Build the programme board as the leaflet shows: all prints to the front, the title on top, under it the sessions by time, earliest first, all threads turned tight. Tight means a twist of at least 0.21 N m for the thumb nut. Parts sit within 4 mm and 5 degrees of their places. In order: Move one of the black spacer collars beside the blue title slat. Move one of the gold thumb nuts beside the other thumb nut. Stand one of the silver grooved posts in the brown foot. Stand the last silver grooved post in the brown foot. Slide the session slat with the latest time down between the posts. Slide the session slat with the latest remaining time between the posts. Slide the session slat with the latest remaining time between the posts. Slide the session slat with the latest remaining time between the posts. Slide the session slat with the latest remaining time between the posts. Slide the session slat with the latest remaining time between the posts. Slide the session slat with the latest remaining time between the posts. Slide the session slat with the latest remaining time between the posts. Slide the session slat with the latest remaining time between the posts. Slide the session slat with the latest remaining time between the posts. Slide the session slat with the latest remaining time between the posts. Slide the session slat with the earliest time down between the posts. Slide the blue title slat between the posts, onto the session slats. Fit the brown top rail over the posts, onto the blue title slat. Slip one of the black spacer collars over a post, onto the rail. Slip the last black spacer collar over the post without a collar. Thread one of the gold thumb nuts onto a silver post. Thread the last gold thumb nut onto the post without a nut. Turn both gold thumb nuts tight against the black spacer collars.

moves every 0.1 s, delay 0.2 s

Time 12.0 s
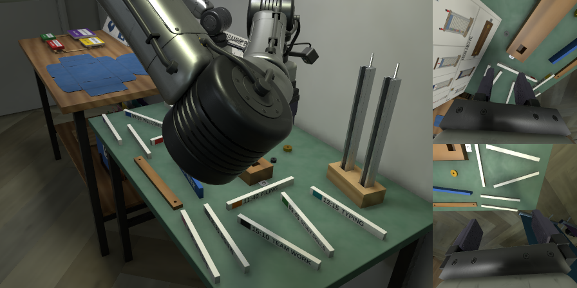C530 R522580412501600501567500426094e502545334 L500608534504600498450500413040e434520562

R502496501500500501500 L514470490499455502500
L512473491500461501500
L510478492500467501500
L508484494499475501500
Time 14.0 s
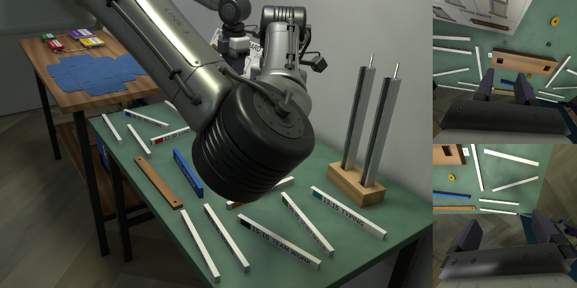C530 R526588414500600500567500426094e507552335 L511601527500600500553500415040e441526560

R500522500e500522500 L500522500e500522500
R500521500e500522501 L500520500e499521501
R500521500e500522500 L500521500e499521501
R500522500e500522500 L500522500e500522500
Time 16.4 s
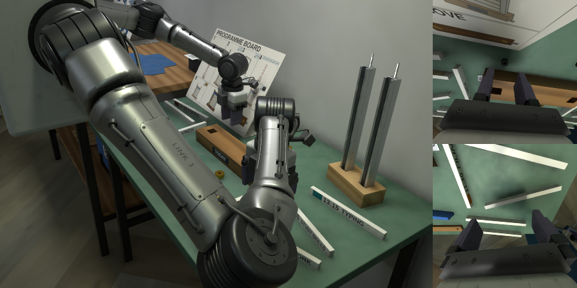C530 R526628414500600500567500426094e508594335 L511641527500600500553500415040e441568560

L499530500500500499500
L499532500
L500526500
L501516500
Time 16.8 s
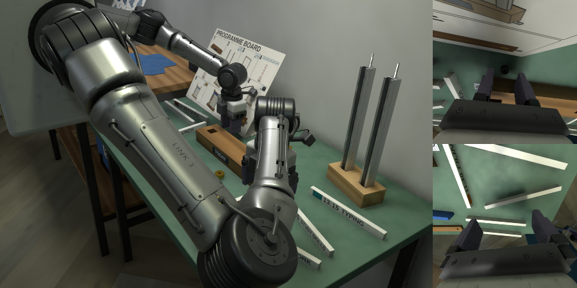C530 R526628414500600500567500426094e508594335 L510653527500600500553500415040e441575557

L500508500
hold
hold
hold
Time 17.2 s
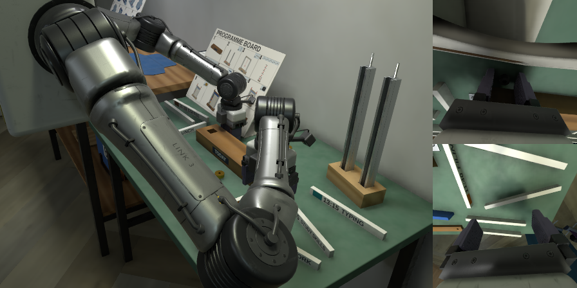C530 R526628414500600500567500426094e508594335 L510657527501600500553500415040e441577556

R500500500500500500460 L500500500500500500460
R500500500500500500460
R500500500500500500460
hold
R500500500500500500461
hold
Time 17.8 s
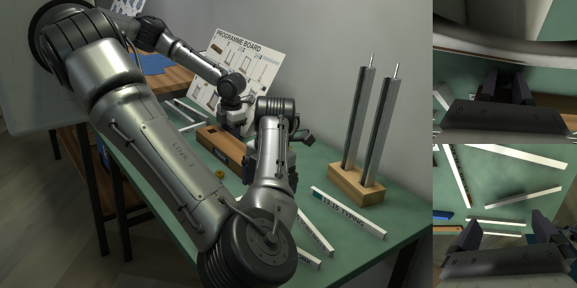C530 R526628414500600500567500426089e508594335 L510657527501600500553500415026e441577556

hold
hold
hold
hold
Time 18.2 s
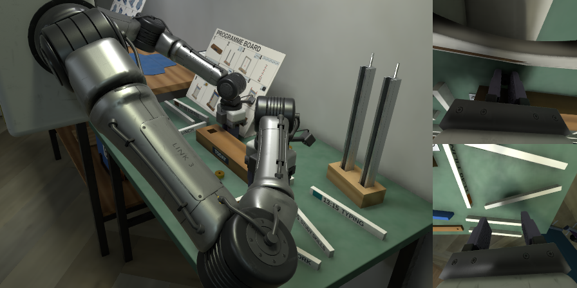C530 R526628414500600500567500426053e508594335 L510657527501600500553500415017e441577556

R501501504500499500500 L500495500
R504502514500497500500e509503514 L500484500
R509504528500495500500e516506526 L499472500e499482509
R515506542500492500500e522510540 L494462497e496477513
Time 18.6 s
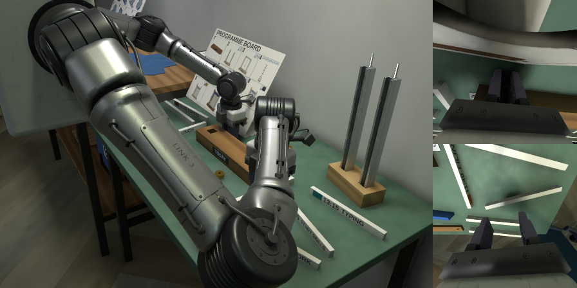C530 R526628415500600500568500426050e508595335 L510656526501600500553500415017e441577556

R518507552500490500500e525509550 L483463490e491479515
R518508557500489500500e523510555 L464479479e484489516
R517508557500489499500 L450494469
R517509557500489499500 L443502464
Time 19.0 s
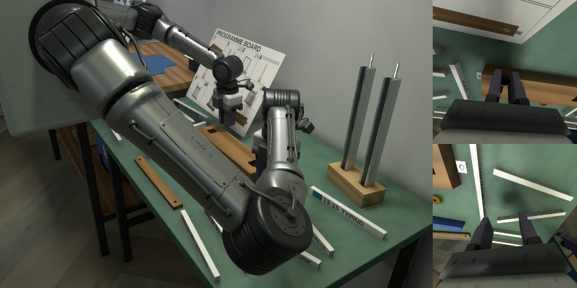C530 R532631433499600500576500435050e516598351 L505641524501600500553500415017e439569561

R518508558500489500500 L446505465
R520508558500489500500 L454513469e489513502
R520508558501489500500 L466523477e493516498
R519509557501489499500 L481532487e497519494
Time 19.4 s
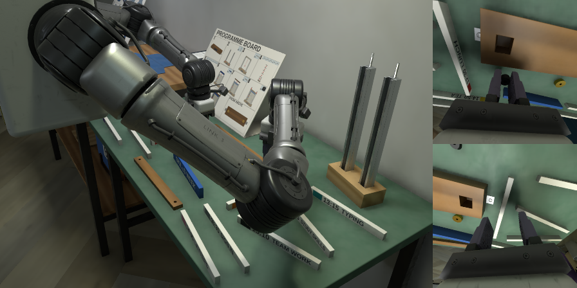C530 R541635461499600499587500450050e524601382 L481643508501600500553500415017e430572566

R518509558501489499500 L493533495
R519509558501489499500 L500525500
R519508557501490500500 L500515501
R518508553500491500500 L500506500
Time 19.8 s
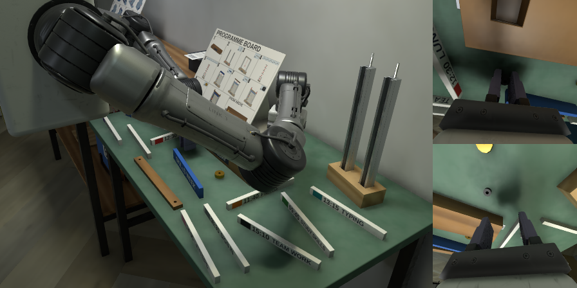C530 R547638482500600500593500463050e525599401 L476655504500600500553500415017e429577564

R515507546500491499500
R510505533501493499500
R506503519501496499500
R503502507 L500500499
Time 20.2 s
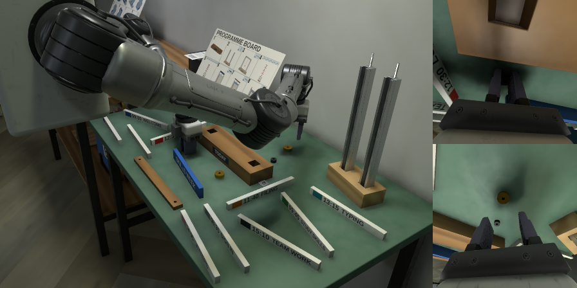C530 R554641503500600499597500476050e521590427 L476657504501600500553500415017e429580563

R501502502
hold
hold
hold
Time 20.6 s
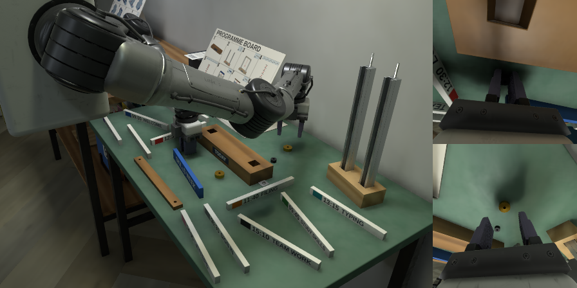C530 R555642507501600500598499478050e519587433 L476657504501600500553500415017e429580563

hold
hold
R500509500500500501500
R501518501
R500528501
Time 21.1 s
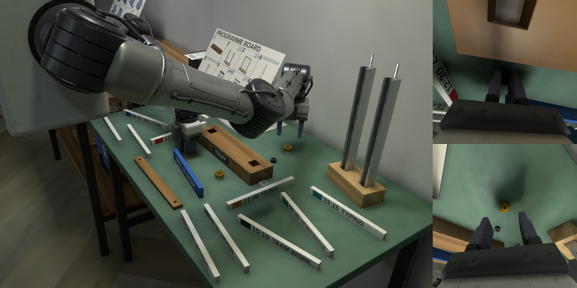C530 R555642507501600500598499478050e519588433 L476657504501600500553500415017e429580563

R500531501
R499528501
R500518500
R501509500
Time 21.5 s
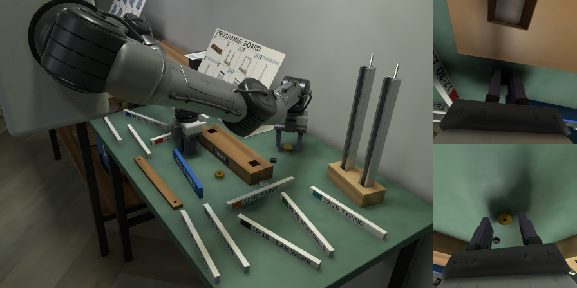C530 R555653507500600500598500478050e515589438 L476657504501600500553500415017e429580563

R501503500
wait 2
R500500500500500500460 L500500500500500500517
R500500500500500500460
R500500500500500500460
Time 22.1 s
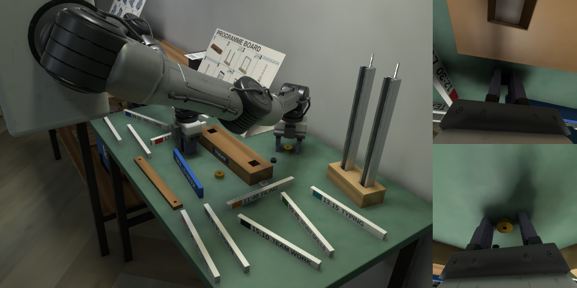C530 R555657507500600500598500478050e513589441 L476657504501600500553500415017e429580563

R500499500500500500460
R500500500500500500462
R500500500
hold
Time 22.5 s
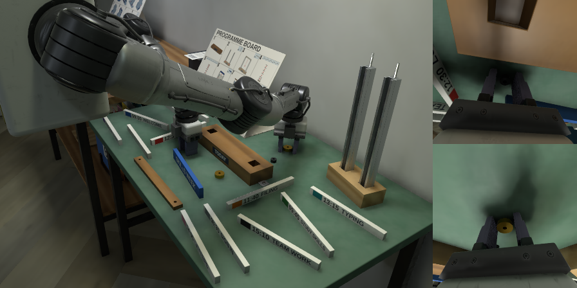C530 R555657507500600500598500478029e513589441 L476657504501600500553500415034e429580563

hold
R500493500 L500493500
R500481500 L500481500
R499469497 L499467502
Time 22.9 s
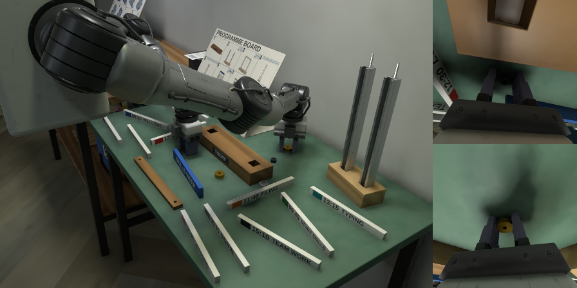C530 R555657507500600500598500478027e513589441 L476657504501600500553500415034e429580563

R495460492 L496456506e495474513
R486465482 L489454515e486469518
R474480468 L480460526
R465494457 L472466534
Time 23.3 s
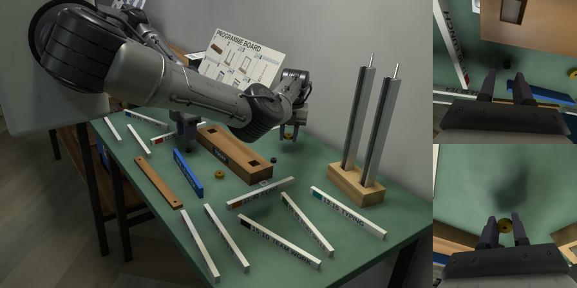C530 R553643505501600500598500478027e518590433 L475642506501600500553499415034e428573567

R459499451 L467466539
R458500450 L466464543500500501500
R457501449 L467463545
R455503449 L467463544e437471511
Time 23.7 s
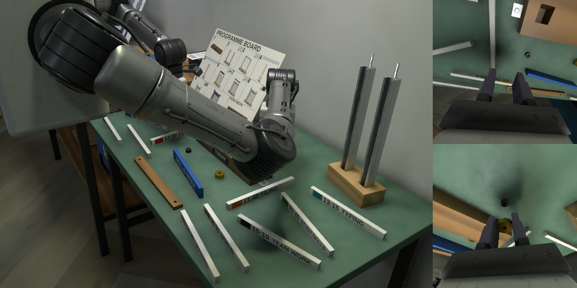C530 R537639484501600500598499478027e522602404 L462624523501600500553499415034e405558578

R452505450 L467465542
R453508453 L470468538
R457514458 L477476529
R464521465 L486484519
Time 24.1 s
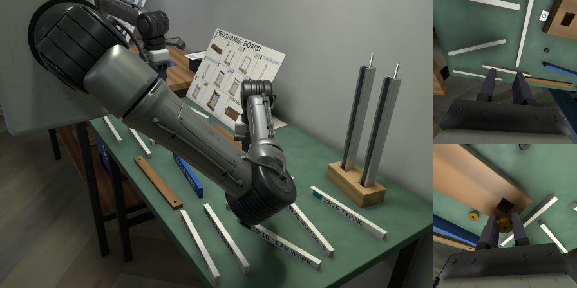C530 R521640466501600500598500478027e519607387 L449611538501600500553499415034e384549581

R479530479 L494492510
R492535492
R499528499 L500500501
R500517501
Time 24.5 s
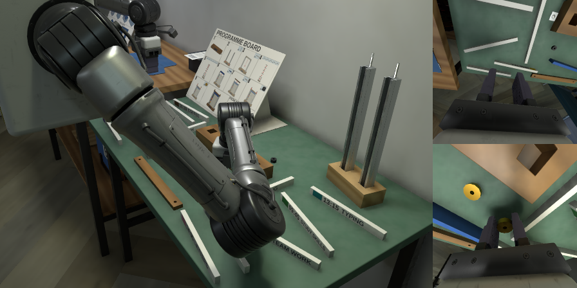C530 R508650453500600500598500478027e512612373 L444605545500600500553500415034e371546580

R500508500
hold
hold
R500501500500500500517
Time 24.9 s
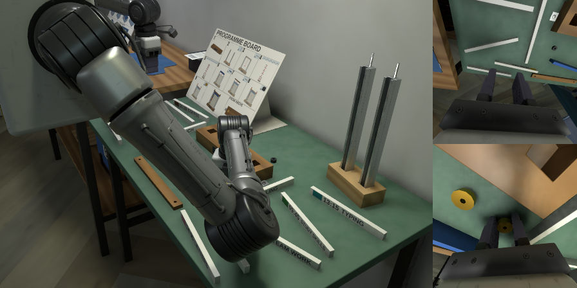C530 R508657453500600500598500478027e510614372 L444605545500600500553500415034e371546580

hold
hold
hold
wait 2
R501498500
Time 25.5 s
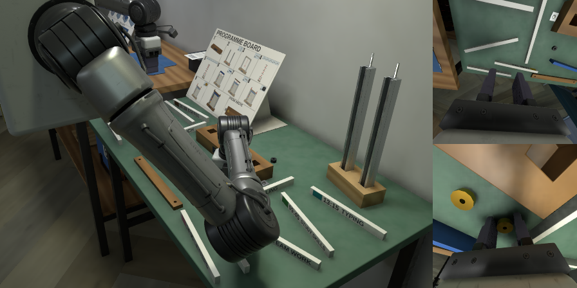C530 R508657453500600500598500478038e510614372 L444605545500600500553500415034e371546580

R501490500
R500480500
R500471500
R500467500
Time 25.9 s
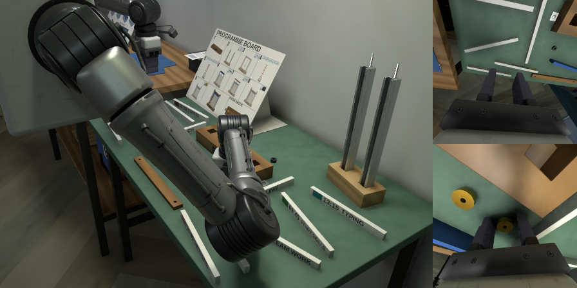C530 R508656453500600500598500478044e510614372 L444605545500600500553500415034e371546580

R500471501e511492504
R500481500e512490503
R500491500e508493501
Re503497500
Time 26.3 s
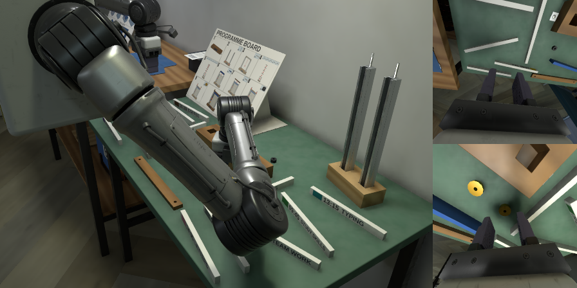C530 R508643453500600500598500478044e514611373 L444605545500600500553500415034e371546580

R500500500
hold
hold
R500497500 L500497500e501495500
R500493500e500492500 L500493500e501490500
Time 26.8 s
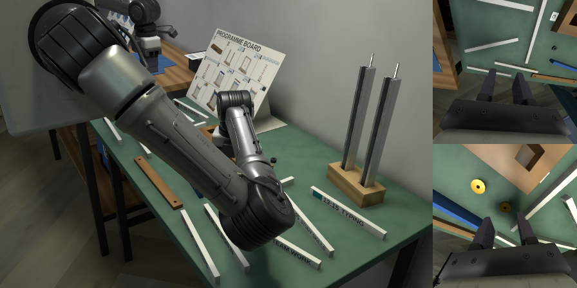C530 R508641453500600500598500478044e516609373 L444605545500600500553500415034e371546580

R500487500e500487500 L500487500e501486500
R500483500e500483500 L501483501e501483500
R500479500e500480500 L500478500e500480500
R500475500e501478501 L500474500e500478500
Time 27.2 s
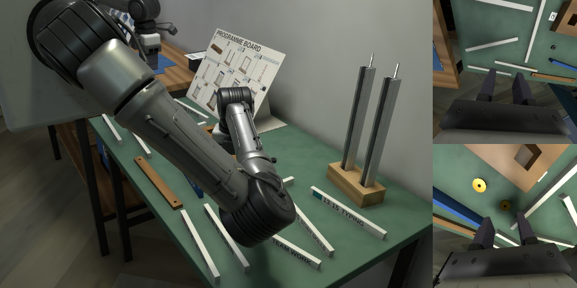C530 R508638453500600500598500478044e516606373 L444602545500600500553500415034e371543580

R500475500e501478501 L500475500e500478500
R500476500e501478500 L500477500e500478500
R500478500e500479500 L500479500e500479500
R500480500e499480500 L500481500e501480500
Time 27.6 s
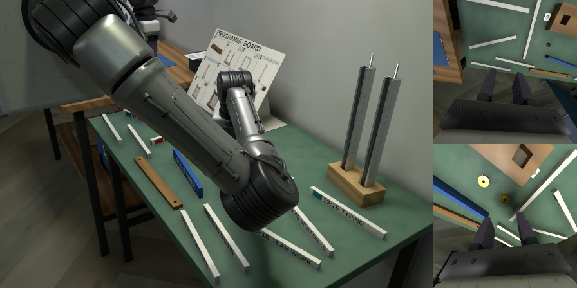C530 R508627453500600500598500478044e516595373 L444591545500600500553500415034e371531580

R500480500e499479500 L500480500e501479500
R500479500e500478500 L500478500e501478500
R500478500e501478500 L500477500e500478500
R500479500e500479500 L500479500e500479500
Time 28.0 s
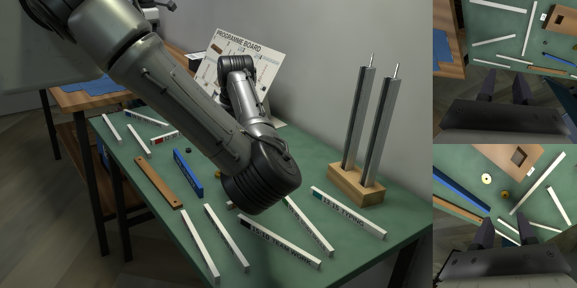C530 R508619453500600500598500478044e516588373 L444583545500600500553500415034e371525580

R500479500e500479500 L500479500e500479500
R500480500e500479500 L500480500e501480500
R500480500e500479500 L500480500e501480500
R500480500e500479500 L500480500e500479500
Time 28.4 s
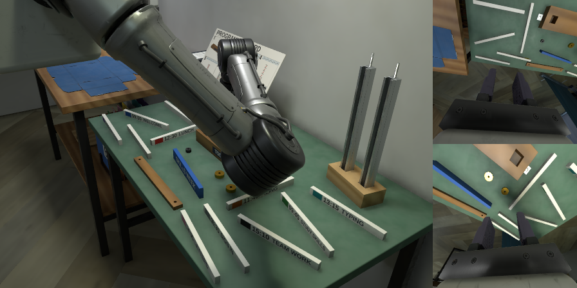C530 R508610453500600500598500478044e516579373 L444574545500600500553500415034e371516580

R500479500e500479500 L500479500e500479500
R500479500e500479500 L500479500e500479500
R500479500e500479500 L500479500e500479500
R500479500e500479500 L500479500e500479500
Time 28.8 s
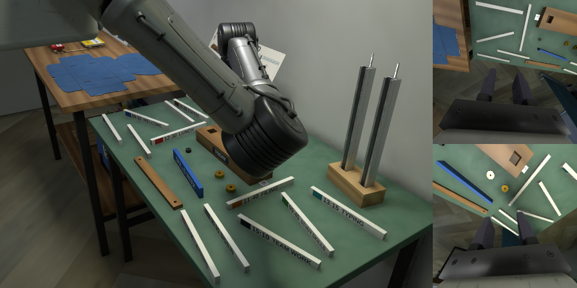C530 R508600453500600500598500478044e516568373 L444564545500600500553500415034e371505580

R500479500e500479500 L500479500e500479500
R500479500e500479500 L500479500e500479500
R500480500e499480500 L500480500e501479500
R500481500e499480500 L500481500e501479500
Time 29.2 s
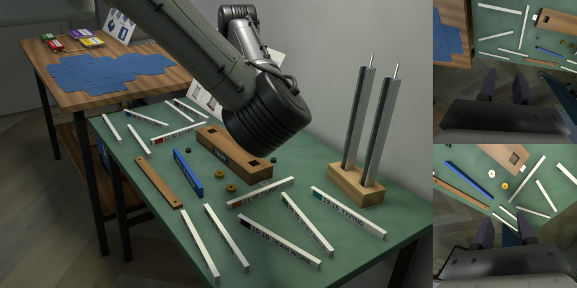C530 R508592453500600500598500478044e516561373 L444556545500600500553500415034e371498580

R500483500e499480500 L500483500e501481500
R500487500e499482499 L500487500e501483500
R500492500e499489499 L500492500e501490500
hold
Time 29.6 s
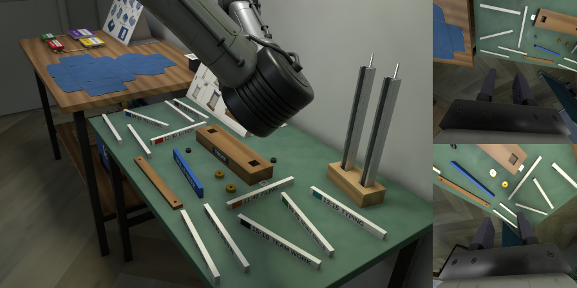C530 R508584453500600500598500478044e516552373 L444548545500600500553500415034e371489580

hold
R512496502500505500506 L503507493501501499496
R527492504500510500500 L507516485502502498500
R545488505500516500500e518481504 L513528474502503496500
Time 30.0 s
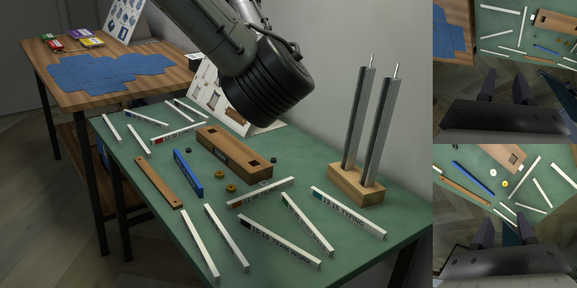C530 R508582453500600500598500478044e516550373 L444546545500600500553500415034e371487580

R556485506500521500500e521477506 L516536467503504494500
R563482508500523500500e518481511 L518540463503505493500
R563483509500523500500e514485516 L518541462503505493500
R563483509500523499500 L518542462503505493500
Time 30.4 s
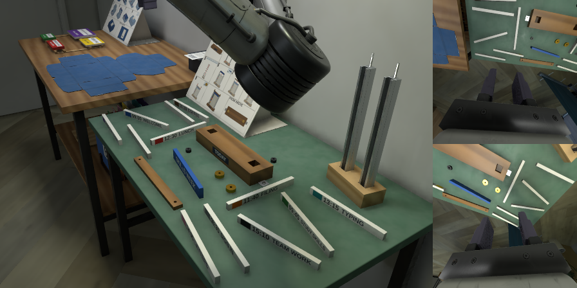C530 R525578456500600500591500458050e521544375 L449557535505600504550501413030e382492581

R564483508500524499500 L519543461503505493500
R563483508500524499500 L519542461503505493500e544537483
R563483509500523499500 L518542461503505493500
R561484509500522499500 L519542461503505492500
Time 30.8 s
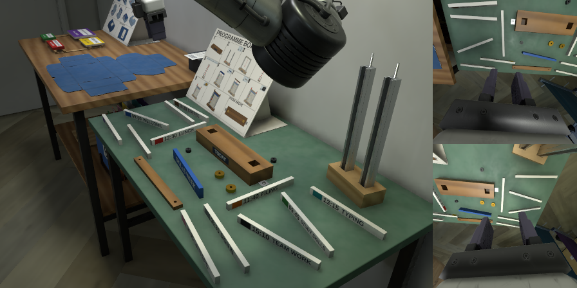C530 R555570460499600500568500426050e528535386 L458577517516598508542500409030e406510576

R555485507500520499500 L519543461502505492500
R542489505500516499500 L518542461502505493500e530539469
R529493504500511499500 L518541462502505493500e528535467
R515497503 L517539463502505493500
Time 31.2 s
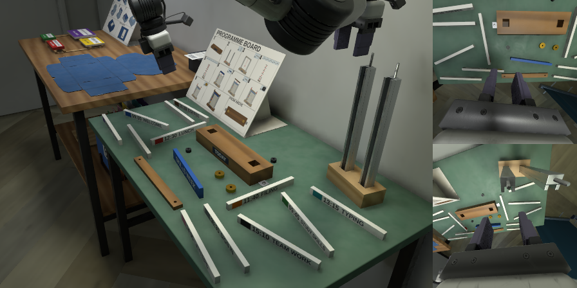C530 R577564463499600500545500411050e532528396 L465593503526596510536500407030e417524567

R504498501500501499500 L515536467502504494500
L511528476502503495500
L507517485501502497500
L504508494
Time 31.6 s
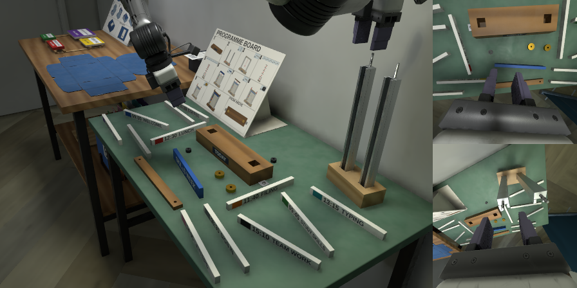C530 R585562465500600500536500407050e533524402 L473610487536593511530500405030e427538553

hold
hold
hold
hold
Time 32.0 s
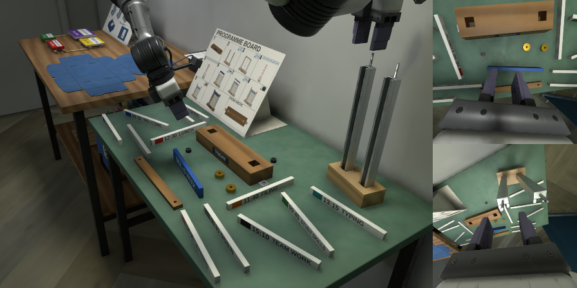C530 R585562464500600500536500407050e533524401 L475614483539592511528500404030e429542549

hold
L500500500
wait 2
R505512503
R510524505
R508532504
R504533502
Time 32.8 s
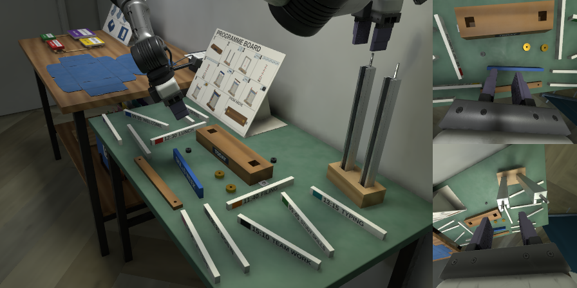C530 R586563465500600500536500407050e533525402 L475614483539592511528500404030e429542549

R502530500
R501523500
R501512500
R500505501
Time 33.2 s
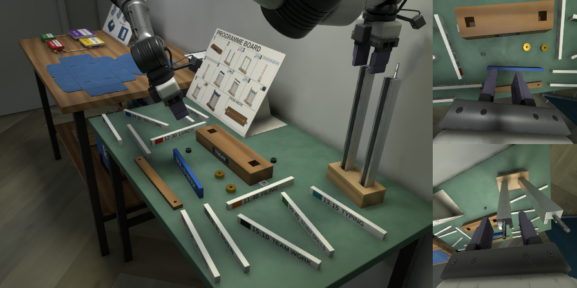C530 R588578466500600500536500407050e531528408 L475614483538592511528500404030e429542549

hold
hold
R500499500500500500460
R500499499500500500460
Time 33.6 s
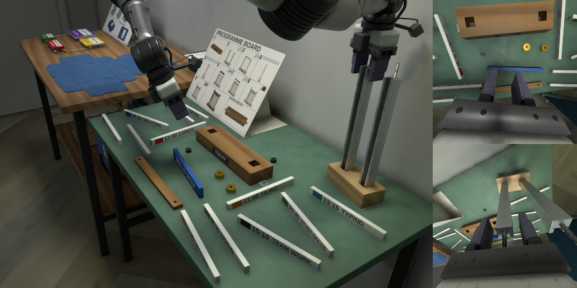C530 R588580466500600500536500407050e530528409 L475614483539592511528500404030e429542549

R500500500500500500460
R500500500
R500500500500500500460
R500500500500500500467
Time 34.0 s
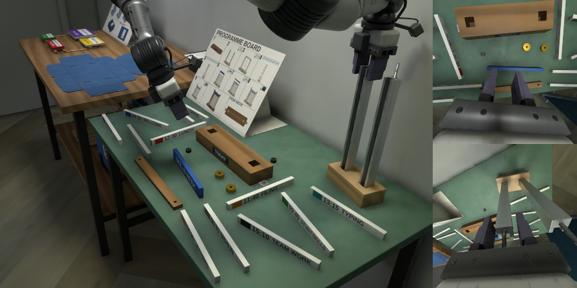C530 R588580466500600500536500407033e530528408 L475614483539592511528500404030e429542549

R500500500
hold
R500498500
R500489500
R500477500
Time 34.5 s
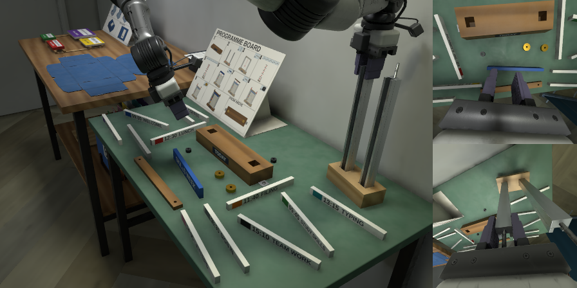C530 R588580466500600500536500407026e530528408 L475614483539592511528500404030e429542549

R501467500
R498463501500499500500
R485468505500492499500e506494488
R470477511499484497500
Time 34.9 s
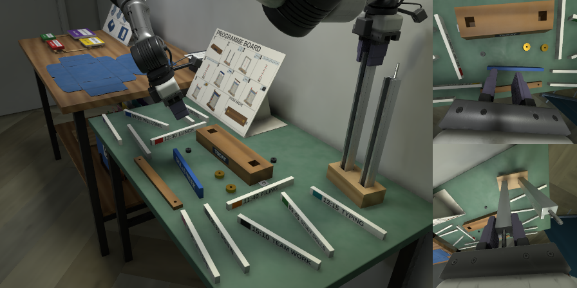C530 R588570466500600500536500407026e532526407 L475614483539592511528500404030e429542549

R456489515499477496500
R448498518499473496500
R445503519499471496500
R445504520500470495500
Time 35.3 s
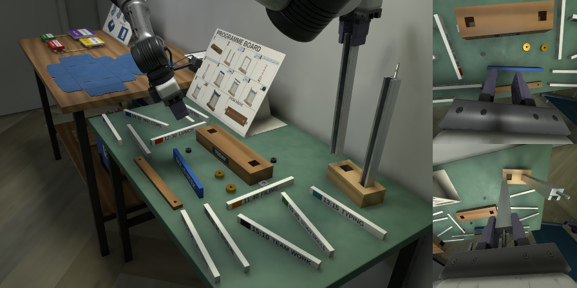C530 R574562471505600499558496419026e533526401 L475614483539592511528500404030e429542549

R444503520501470495500
R444503520501470496500
R444503521501470496500
R444503522502470496500
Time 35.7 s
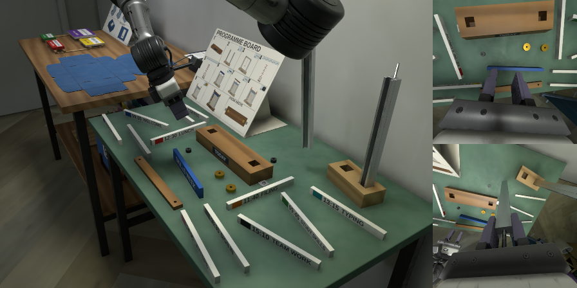C530 R551563478512599503586491450026e530532398 L475614483538592511528500404030e429542549

R444503521503471496500
R444503520504471496500e495505510
R443502520504471497500
R444501521504471497500
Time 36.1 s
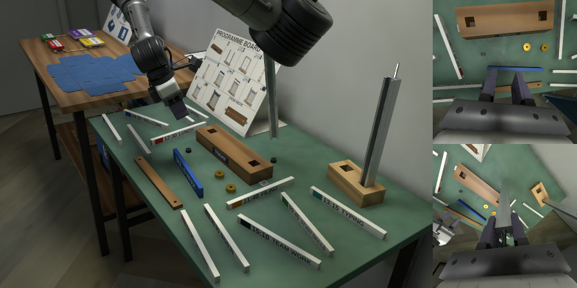C530 R524564488516598514599485496026e526537402 L475614483538592511528500404030e429542549

R443502521504471497500
R445503520504473498500
R453507517504477499500
R465511513503482499500
